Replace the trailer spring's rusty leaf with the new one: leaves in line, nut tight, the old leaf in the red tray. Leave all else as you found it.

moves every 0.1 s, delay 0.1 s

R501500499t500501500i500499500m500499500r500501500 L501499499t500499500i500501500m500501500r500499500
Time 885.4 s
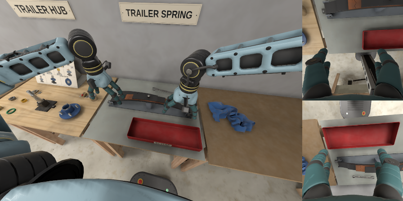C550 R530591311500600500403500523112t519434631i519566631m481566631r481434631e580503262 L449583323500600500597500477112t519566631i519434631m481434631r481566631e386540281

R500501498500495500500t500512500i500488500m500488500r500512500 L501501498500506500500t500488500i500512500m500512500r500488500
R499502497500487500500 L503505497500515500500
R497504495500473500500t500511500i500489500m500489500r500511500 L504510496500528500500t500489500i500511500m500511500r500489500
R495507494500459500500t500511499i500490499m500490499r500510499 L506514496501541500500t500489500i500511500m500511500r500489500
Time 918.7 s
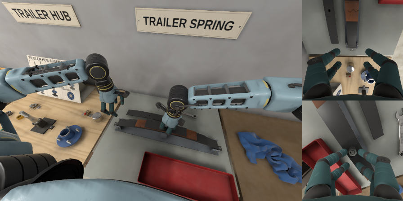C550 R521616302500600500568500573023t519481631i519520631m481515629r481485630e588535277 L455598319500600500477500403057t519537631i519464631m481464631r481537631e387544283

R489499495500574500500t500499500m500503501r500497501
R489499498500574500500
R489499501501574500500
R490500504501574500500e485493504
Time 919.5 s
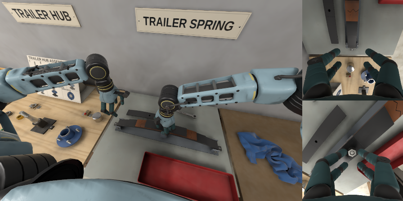C550 R514617303500600500546500411024t519480631i519520631m481520631r481480631e579529279 L455599319500600500477500403057t519537631i519464631m481464631r481537631e387544283

R501499510501574500500
R503500510500574500500e491490499
R505500509501573500500
R507499508500573500500t499504500i500496500m500496500r500505500
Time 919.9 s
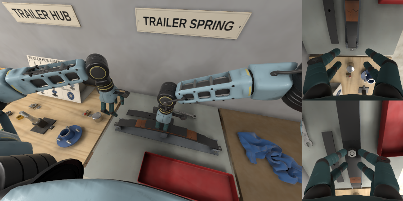C550 R513617307500600500459500409024t519480631i519520631m481520631r481480631e576527279 L455599319500600500477500403057t519537631i519464631m481464631r481537631e387544283

R509499506500574500500
R509499504500561500500i500496500m500496500
R506499502500537500500t500504500i500496500m500496500r500503500
Rt500505499i500492498m500492498r500508498
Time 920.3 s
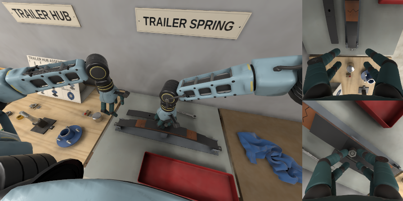C550 R516617310500600500405500468017t518483631i519516631m481516631r481485631e574522278 L455599319500600500477500403057t519537631i519464631m481464631r481537631e387544283

Rt500510497i500484494m500485494r500516494
R501500499t500513494i500480490m500481491r500519490
Rt500510495i500483492m500488494r500512494
R499499498501486500500t500510496i500485494m500493497r500507497
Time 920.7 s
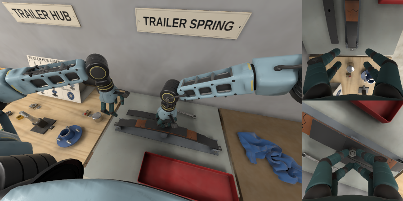C550 R516617310500600499403500474012t518486630i519514631m481506628r481495628e574522278 L455599319500600500477500403057t519537631i519464631m481464631r481537631e387544283

R496499496501462500500t500509497i500486495m500494498r500506498
R493499493500441500500
R493499491500430500500
R494499489500427500500t500508498i500487495m500495498r500505498
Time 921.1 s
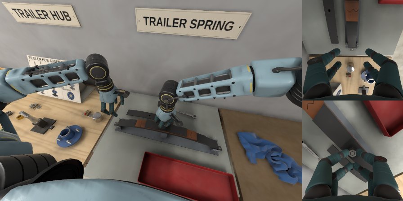C550 R515617309500600500426500433012t518486630i519514631m481506628r481494628e574524278 L455599319500600500477500403057t519537631i519464631m481464631r481537631e387544283

R496499488500426500500t500507498i500488496m500496499r500504499
R498499487500426500500i500490496m500497499r500503499e507509501
R501500487500426500500t500506498i500491497m500499499r500502499e508507500
R504500487500426500500t500505499i500493498m500500499r500500499
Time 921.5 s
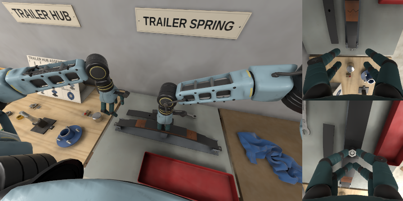C550 R513616305500600500506500400012t518485631i519514631m481507629r481494629e577528279 L455599319500600500477500403057t519537631i519464631m481464631r481537631e387544283

R506500488500426500500t500504499i500494498m500501500r500499500
R508500489500427500500i500495499m500501501r500498501
R510500491500427500500t500504499m500501501
R511500493500426500500i500496499m500501501
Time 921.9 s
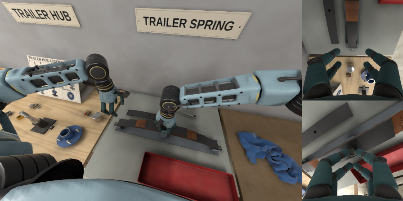C550 R515616302500600500582500443013t518485631i519514631m481508629r481492629e581530279 L455599319500600500477500403057t519537631i519464631m481464631r481537631e387544283

R512500496500426500500m500501501e514507496
R512500498500426500500t500503499i500497499m500502501r500498501e512506496
R512500501499426500500t500502499m500502501e510506497
R511500504499426500500i500498499m500503500r500497501
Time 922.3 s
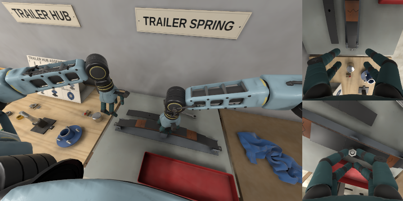C550 R518616301500600501598500518014t519485631i519515631m481510630r481492630e586533277 L455599319500600500477500403057t519537631i519464631m481464631r481537631e387544283

R510500506500426500500
R508500508500426500500i500497499
R506500509501426500500t500503499i500493498m500498499r500502499
R503500510500426500500t500505499i500491497m500495499r500505498e499507502
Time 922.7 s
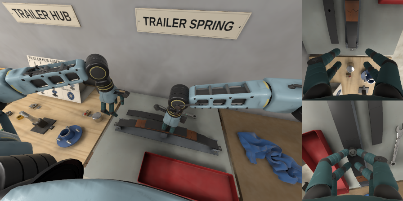C550 R522616304500600500537500593015t519485631i519516632m481512630r481489630e589536277 L455599319500600500477500403057t519537631i519464631m481464631r481537631e387544283

R500499510500426500500t500505498i501490496m500494498e496505503
R498499510500426500500r500504498e494505504
R495500509500426500500t500504499i501492497m500499500r500501500
R496500505501451500500t500502500i500496499
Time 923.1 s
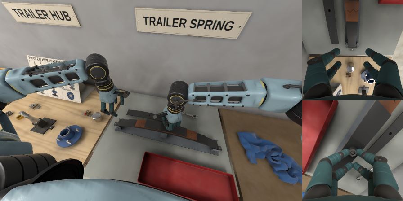C550 R522616308500600499451501587013t519486631i519515631m481508629r481493629e589538277 L455599319500600500477500403057t519537631i519464631m481464631r481537631e387544283

R500499499501494500500t500500501i500500501m500501500r500499500
R504499493501534500500t500498500i500502500m500503500r500497500
R506500490500555500500t500496500i500504500m500505500r500495500
R505500490500561500500t500494499i500505499m500508501r500491501e503493497
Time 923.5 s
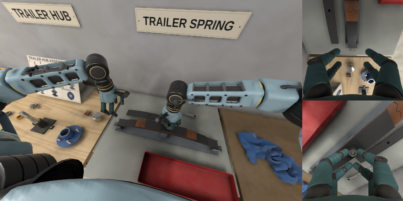C550 R522616308500600500447500585017t519484631i519517632m481509629r481492629e588539278 L455598319500600500477500403057t519537631i519464631m481464631r481537631e387544283

R503500490500562500500t500496499i500504499m500508501r500491501
R501499489500562500500t500498500i500502500m500507502r500493502
R499499489500562500500i500499500r500495501
R497499489500561500500i500499500
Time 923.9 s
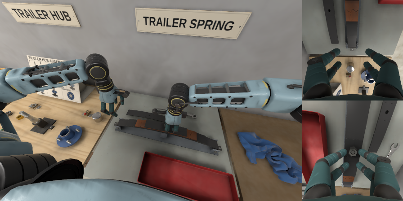C550 R522616304500600500519500598025t519480631i519521631m481518630r481483630e589537277 L455599319500600500477500403057t519537631i519464631m481464631r481537631e387544283

R495500490500561500500e495493501
R494500492500562500500t500505500i500495500m500495500r500504500e492492502
R493500493500562500500
R493499495500551500500t500505500i500495500
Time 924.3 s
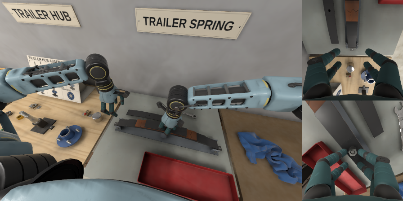C550 R520616302500600500581500559020t519482631i519518631m481517631r481482631e588534277 L455599319500600500477500403057t519537631i519464631m481464631r481537631e387544283

R496499496500530500500t500502499i500498499m500498499
Rt500506497i500490496m500491496r500509497
Rt500511495i500483492m500484492r500516493
Rt500512495i500482492m500483492r500516492
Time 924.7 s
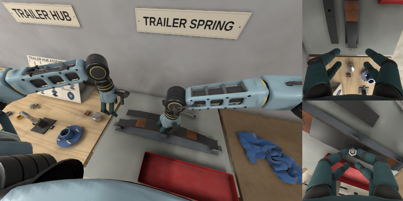C550 R519616301500600500596500527014t519485630i519515630m481510629r481488630e586533277 L455599319500600500477500403057t519537631i519464631m481464631r481537631e387544283

R501499499t500512495i500481492m500487494r500512494
R503499500501489500500t500513495i500480491m500489495r500511494
R505499501501469500500m500488495
R508499503500451501500
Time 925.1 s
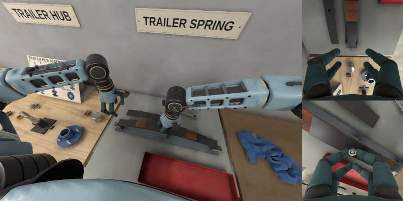C550 R519616301500600500594500533012t519486630i519513630m481505627r481494627e586533277 L455599319500600500477500403057t519537631i519464631m481464631r481537631e387544283

R508499505500442501500t500513495r500512494
R507499507500439500500e505506499
R505499507501438500500t500512495i500481491m500490494r500511495e502504500
R504498508500438500500i500482492m500491495r500510495e502504500
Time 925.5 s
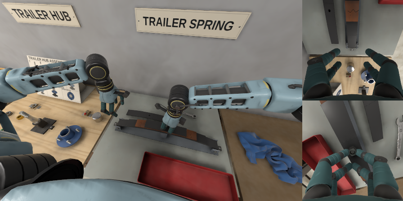C550 R522616303500600500552500586012t519486630i519514630m481504627r481493627e589536277 L455599319500600500477500403057t519537631i519464631m481464631r481537631e387544283

R502498508500438500500e500505501
R500499508500438500500t500511496m500492496r500510496e498505502
R498499508500438500500i500483492r500509496
R496498507500438500500
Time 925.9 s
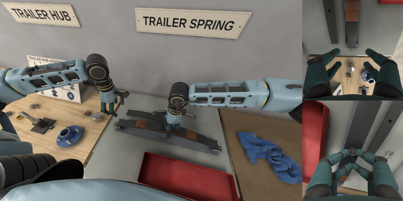C550 R522616306500600500479500598012t519486630i519514630m481504627r481493628e589537277 L455599319500600500477500403057t519537631i519464631m481464631r481537631e387544283

R494498506500438500500t500510496i500483493
R494498504500449500500i500484493m500493496r500508496
R497499501500469501500t500509497m500494497
R499498499
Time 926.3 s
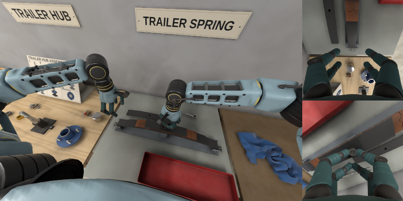C550 R521616309500600500422501562012t519486630i519514630m481505627r481493628e587539278 L455599319500600500477500403057t519537631i519464631m481464631r481537631e387544283

R500497498r500507497
R500497498500500500500i500485494
hold
hold
